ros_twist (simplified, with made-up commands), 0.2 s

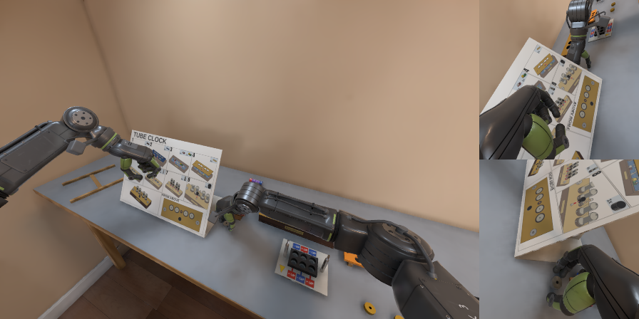R 501 154 815, -1 0 -100, 66 75 0, 34, tips 15 22 124, 24 71 125, 6 71 125, -10 40 66, -22 40 60. L 478 408 987, 0 0 -100, -51 86 0, 3, tips 17 -33 106, 18 -60 108, 6 -43 75, -10 -41 66, -22 -39 60. Base. Camera 110 22 1329, 84 18 -52, 21 -98 0

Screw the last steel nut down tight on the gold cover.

right_twist: {linear: {x: 0.000, y: 0.000, z: 0.000}, angular: {x: 0.00, y: 0.00, z: 0.00}}
right_gripper: {position: 0.023}
right_thumb: {thumb_x: 0.000, thumb_y: 0.015, thumb_z: 0.000}
right_index: {index_x: 0.000, index_y: -0.013, index_z: 0.000}
right_middle: {middle_x: 0.000, middle_y: -0.014, middle_z: -0.001}
right_ring: {ring_x: 0.000, ring_y: 0.000, ring_z: 0.000}
right_little: {little_x: 0.000, little_y: 0.000, little_z: 0.000}
left_twist: {linear: {x: 0.000, y: 0.000, z: 0.000}, angular: {x: 0.00, y: 0.00, z: 0.00}}
left_gripper: {position: 0.003}
left_thumb: {thumb_x: 0.000, thumb_y: 0.000, thumb_z: 0.000}
left_index: {index_x: 0.000, index_y: 0.000, index_z: 0.000}
left_middle: {middle_x: 0.000, middle_y: 0.000, middle_z: 0.000}
left_ring: {ring_x: 0.000, ring_y: 0.000, ring_z: 0.000}
left_little: {little_x: 0.000, little_y: 0.000, little_z: 0.000}
cmd_vel: {linear: {x: 0.000, y: 0.000}, angular: {z: 0.00}}
